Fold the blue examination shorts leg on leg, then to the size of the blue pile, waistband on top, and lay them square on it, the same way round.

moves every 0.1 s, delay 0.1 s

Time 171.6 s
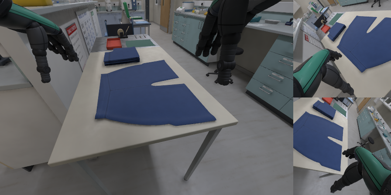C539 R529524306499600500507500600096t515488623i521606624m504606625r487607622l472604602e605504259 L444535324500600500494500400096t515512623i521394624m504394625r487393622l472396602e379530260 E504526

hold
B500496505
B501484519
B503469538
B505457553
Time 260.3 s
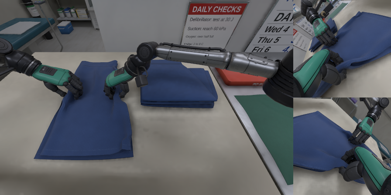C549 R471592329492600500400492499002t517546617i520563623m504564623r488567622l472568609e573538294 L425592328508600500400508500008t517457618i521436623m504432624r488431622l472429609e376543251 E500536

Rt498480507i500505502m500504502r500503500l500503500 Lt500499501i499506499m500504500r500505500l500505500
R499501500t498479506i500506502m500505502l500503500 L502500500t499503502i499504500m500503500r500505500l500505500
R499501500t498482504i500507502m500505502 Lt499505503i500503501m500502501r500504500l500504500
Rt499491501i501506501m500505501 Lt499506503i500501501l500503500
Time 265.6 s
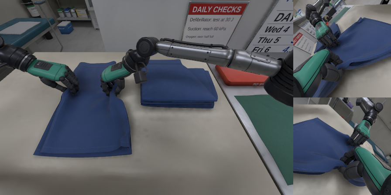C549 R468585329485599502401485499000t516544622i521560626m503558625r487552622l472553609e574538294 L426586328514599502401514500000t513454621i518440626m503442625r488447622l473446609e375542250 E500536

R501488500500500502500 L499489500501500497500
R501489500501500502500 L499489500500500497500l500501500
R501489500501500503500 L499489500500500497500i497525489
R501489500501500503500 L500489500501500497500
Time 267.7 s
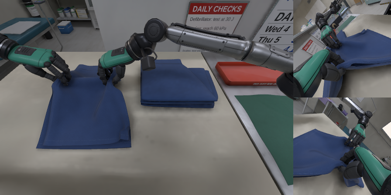C549 R469572329475597506403475498000t517545622i522560627m504558626r488551622l472553609e579536293 L426572329525597506403525501000t515454622i523440626m503442626r487448622l473447609e374539248 E500536

R501484501503500502500 L501484500502500498500
R501484502502500502500 L500484501502500498500
R502484502502500502500 L500484501502500498500
R502484501502500502500 L501484501502500498500
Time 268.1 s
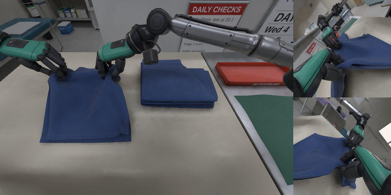C549 R469566330472596509404472497000t517545622i522560627m505558626r488551622l472553609e580534292 L426566329528596509404528503000t515454622i523440626m503442626r487448622l473447609e374538248 E500536

R502484501503500502500 L501484501502500498500
R502485501503500502500 L501484501503500498500
R502485501502499502500 L501484502503500499500
R502484501502499502500 L501484502503500499500
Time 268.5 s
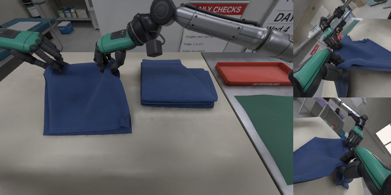C549 R470559330470594513405470496000t517545622i522560627m505559626r488551622l472553609e581532292 L426559330531594513405531503000t515454622i523440626m503442626r487448622l473447609e374538248 E500536

R502484502502500502500e502492499 L502485501502501498500
R502484501503500501500 L501485501502501498500
R502484501503500501500 L501484501503500499500
R502484501502500501500 L501483502503500499500
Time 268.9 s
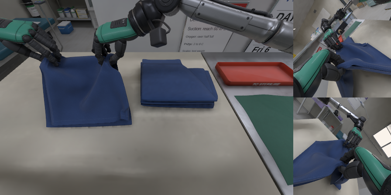C549 R470553331467593516405468494000t517545622i522560627m505559626r488551622l472553609e582529291 L427553331533593515406532505000t515454622i523440626m503442626r487448622l473447609e375537249 E500536

R502485502502500501500 L502484502502500499500
R502484502503500501500 L502484502502500499500
R502484502503500501500 L502484501503500500500
R502484502503500501500 L502484501503500500500
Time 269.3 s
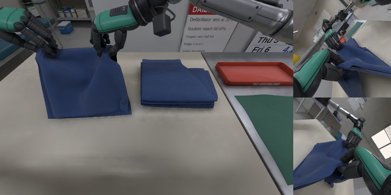C549 R471546332466592519406467493000t517545622i522560627m505559626r488551622l472553609e583528291 L427547332534592519406534506000t515454622i523440626m503442626r487448622l473447609e375536250 E500536

R502484502 L502484502503500499500
R503484502502500500500 L503484502503500499500e501494503
R504484502503500501500 L503484502
R504484503503500501500 L503484502503500500500
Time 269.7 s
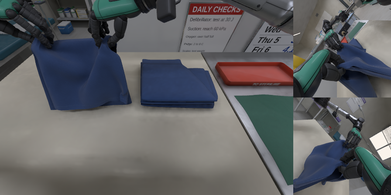C549 R472540333465591522406466492000t517545622i522560627m505559626r488551622l472553609e582526291 L428540333535591523406534508000t515454622i523440626m503442626r487448622l473447609e376535251 E500536

R504484503503500501500e500491499 L504485503503500499500
R504484503 L504484503503500499500
R505485503503500500500 L504484503503500499500
R505484503503499500500 L504484503503500500500
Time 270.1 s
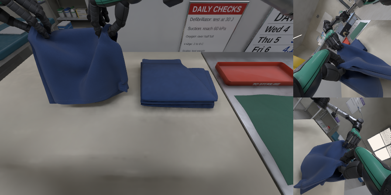C549 R473533335464590525407466490000t517545622i522560627m505559626r488551622l472553609e583523290 L430534335536590526407534509000t515454622i523440626m503442626r487449622l473447609e376533253 E500536

R505484503503500501500 L505484503503500500500
R505484503503500501500 L505483503503501499500
R505484503503500501500 L505484504503501499500
R505484504 L506484504503500500500
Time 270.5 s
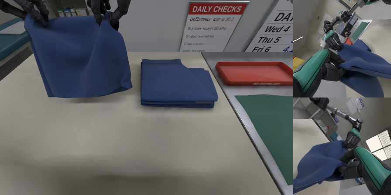C549 R475527336464588529407465488000t517545622i522560627m505559626r488551622l472553609e583521290 L432527336536588529407535511000t515454622i523440626m503442626r488449622l473447609e378532256 E500536

R506484504502500500500 L506484504503500500500
R506484504503500500500 L506484503503500499500
R506484504504500501500 L505484503503500499500
R506485504503500501500 L505484504503500500500
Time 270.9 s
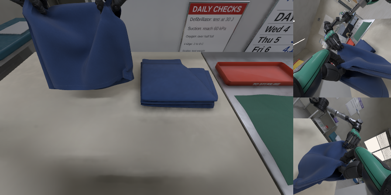C549 R478521338463587532407466487000t517545622i522560627m505559626r488551622l472553609e583519289 L434521338537587533407535513000t515454622i523440626m503442626r488449622l473447609e380531260 E500536

R504489503 L504489503e503493504
R502494501501500500500e500495499 L502495501
Re502496498
L500499499
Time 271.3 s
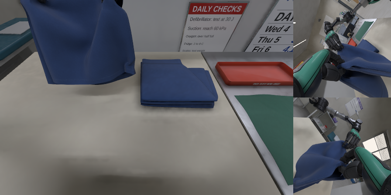C549 R479516340463586535407465486000t517545622i522560627m505559626r488551622l472553609e583518289 L436517340537586535407534514000t515454622i523440626m503442626r488449622l473447609e381528261 E500536

hold
hold
hold
L501499499
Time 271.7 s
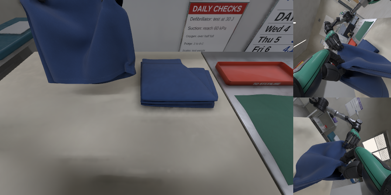C549 R479516340463586535407465486000t517545622i522560627m505559626r488551622l472553609e583517289 L436517339537586535407534514000t515454622i523440626m503442626r488449622l473447609e381528262 E500536

hold
hold
hold
hold
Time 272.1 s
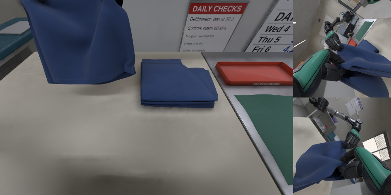C549 R479516340463586535407465486000t517545622i522560627m505559626r488551622l472553609e583517289 L436516339537586535407534514000t515454622i523440626m503442626r488449622l473447609e381528261 E500536

hold
hold
hold
hold
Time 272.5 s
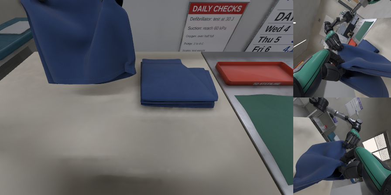C549 R479516340463586535407465486000t517545622i522560627m505559626r488551622l472553609e583517289 L436517339537586535407534514000t515454622i523440626m503442626r488449622l473447609e381528261 E500536

hold
hold
hold
hold
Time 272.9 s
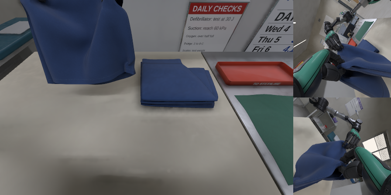C549 R479516340463586535407465486000t517545622i522560627m505559626r488551622l472553609e583517289 L436516339537586535407534514000t515454622i523440626m503442626r488449622l473447609e381528261 E500536

hold
hold
hold
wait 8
R510499504502500500500 L509498504502500500500
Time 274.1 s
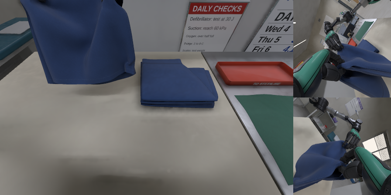C549 R479516340463586535407465486000t517545622i522560627m505559626r488551622l472553609e583517289 L436516339537586535407534514000t515454622i523440626m503442626r488449622l473447609e381528261 E500536

R519498509503500500500 L519498509503500500500
R525498512503500500500 L525498511503500501500
R525499511503500500500 L525498511503500501500
R524499511503500499500 L523497511504499500500
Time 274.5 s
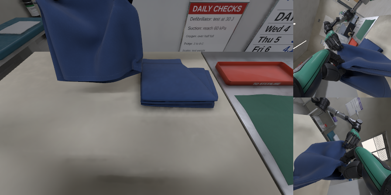C549 R487516343463585538407466485000t517545622i522560627m505559626r488551622l472553609e586519288 L443516343537585538407533515000t515454622i523440626m503442626r488449622l473447609e383528265 E500536

R522498510504500499500 L523498510504499500500
R521498511504500499500e509502495 L522498510504500500500
R522499511503500500500e509501495 L522498510504500500500
R522498511503500500500 L522498511504500501500
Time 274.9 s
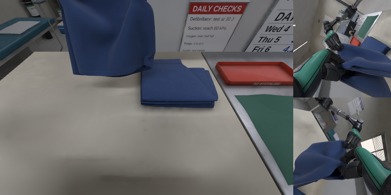C549 R496515348464583542407468483000t517545622i522560627m505559626r488551622l472553609e590521286 L453515348536583542407532516000t515454622i523440626m503442626r488449622l473447609e387528269 E500536

R522499510503500499500 L522499511503500501500e509495509
R521499510503501499500 L521499511503500500500
R520499510503501500500 L520499510503499500500
R519499510503500500500 L520499510504499500500
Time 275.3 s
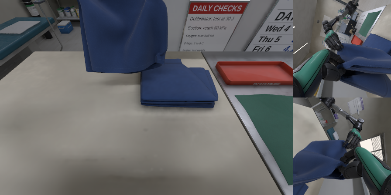C549 R505515353465581546407469482000t517545622i522560627m505559626r488551622l472553609e593521284 L462515353536581546407531518000t515454622i523440626m503442626r488449622l473447609e391526274 E500536

R520499510503500500500 L520499510504500500500
R520499511503500499500 L519499510503500500500
R519499510503500499500 L519499510503499501500
R518499510503500500500 L519499510504499501500
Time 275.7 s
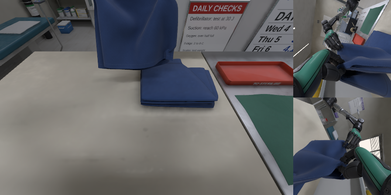C549 R513515358465580549406471481000t517545622i522560627m505559626r488551622l472553609e595523283 L470515357535580549406530518000t515454622i523440626m503442626r488449622l473447609e395526278 E500536

R518499510503501500500e504499497 L518499510
R518499510503501500500 L517499510503500500500
R517499510503501499500 L517499510504500500500
R517500510503500499500 L517500509
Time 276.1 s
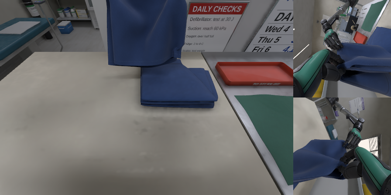C549 R521515362465577553406471481000t517545622i522560627m505559626r488551622l472553609e596524282 L478515362534578553406528519000t515454622i523440626m503442626r488449622l473447609e400525282 E500536

R516500510503500500500 L516500510503499500500
R516501510503500500500 L516500510503499501500
R516501509503501500500 L517500509503500501500e511496505
R516501509503501499500 L516500509503500500500e510496505
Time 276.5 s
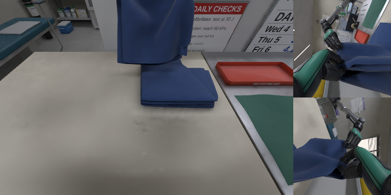C549 R528516367466575556406473479000t517545622i522560627m505559626r488551622l472553609e597525282 L485516367533576556406527519000t515454622i523440626m503442626r488449622l473447609e405525285 E500536

R516501509503500499500 L515501509504500500500
R515502510503500500500 L515503510503499500500
R514502510503500500500 L515502510503499500500
R515503509 L515503509503500501500
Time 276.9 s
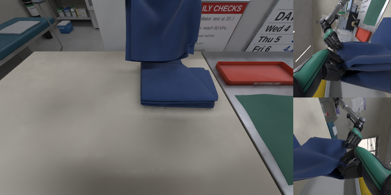C549 R534516371467573559406474479000t517545622i522560627m505559626r488551622l472553609e597525282 L491516371533574559406526520000t515454622i523440626m503442626r488449622l473447609e410523288 E500536

R514503509502501499500 L514504509503500501500
R514504509503501500500e501498500 L514504509503499500500
R514505509503500500500 L514504509503499500500
R514504509503500500500 L513504509
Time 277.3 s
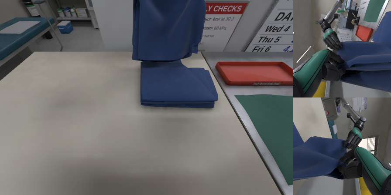C549 R540519375467571562406475478000t517545622i522560627m505559626r488551622l472553609e597526283 L497519375532572562405525521000t515454622i523440626m503442626r488449622l473447609e415524290 E500536

R513505509502501499500 L513504509503500500500
R513505509502501499500 L512504509503500500500
R512505509503500500500 L512505509503500501500
R512505509503500500500 L512505509503499501500
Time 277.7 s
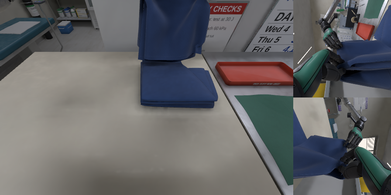C549 R546521380468570564405477478000t517545622i522560627m505559626r488551622l472553609e596526283 L503521379532570564405524521000t515454622i523440626m503442626r488449622l473447609e421524292 E500536

R512505509 L512505509
R511505509502501499500 L512505508502500500500
R510505508 L510505508502500500500
R507503505502501500500 L506503505
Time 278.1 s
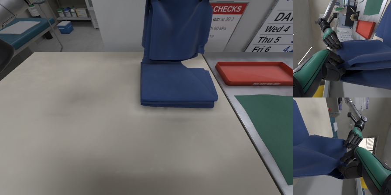C549 R551524384469568567405478478000t517545622i522560627m505559626r488551622l472553609e594527284 L508524383531568566405522522000t515454622i523440626m503442626r488449622l473447609e426525294 E500536

R502500501501500500500
hold
hold
hold
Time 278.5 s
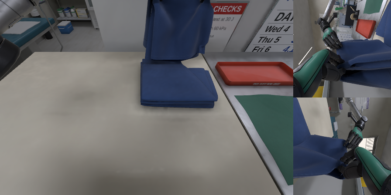C549 R552524385469567567405478478000t517545622i522560627m505559626r488551622l472553609e594527285 L509524384531568567405522522000t515454622i523440626m503442626r488449622l473447609e428525295 E500536

hold
hold
hold
L499499499501500500500
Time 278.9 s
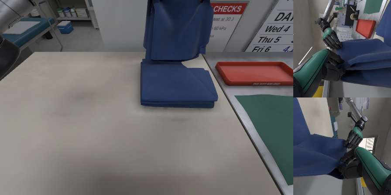C549 R552524385469567567405478478000t517545622i522560627m505559626r488551622l472553609e593527285 L509524384531568567405522522000t515454622i523440626m503442626r488449622l473447609e428525295 E500536

hold
hold
hold
hold
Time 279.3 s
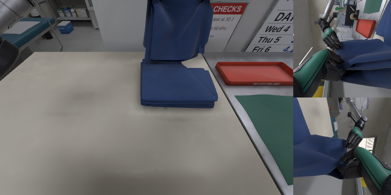C549 R552524385469567567405478478000t517545622i522560627m505559626r488551622l472553609e594527285 L509524384531567567405522522000t515454622i523440626m503442626r488449622l473447609e428525294 E500536

hold
hold
hold
hold
